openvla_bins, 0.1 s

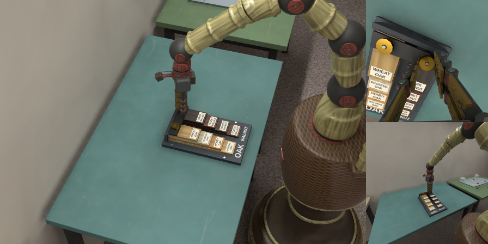R -3 -57 1897, 1 65 76, -14 -75 65, 29. Base. Camera 1487, -1 -65 -76

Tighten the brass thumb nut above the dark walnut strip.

128 128 128 128 128 128 83 128 128 128
